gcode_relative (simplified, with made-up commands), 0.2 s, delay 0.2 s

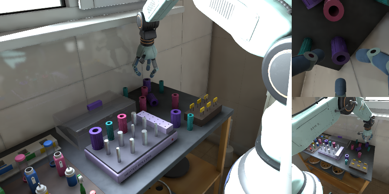R 655 -252 875, 21 -11 -97, 98 5 21, 51, tips 0 -34 146, 29 17 147, -29 17 146. Base. Camera -95 445 1272, 66 -60 -46, -69 -72 -5

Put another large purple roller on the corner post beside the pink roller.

G91 G1 X2.8 Y-2.5 Z-7.0 A-0.2 B-0.1 C0.0 S51.0
